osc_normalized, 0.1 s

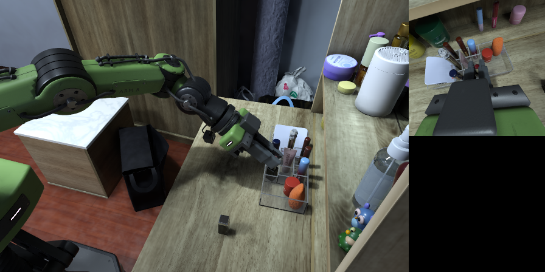R 612 350 66, 82 -6 -57, -7 -100 1, 12. Camera 602 -91 516, -24 70 -67, 96 29 -3

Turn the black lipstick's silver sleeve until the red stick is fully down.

[-0.001, 0.010, 0.000, 0.008, -0.004, -0.047, 0.79]
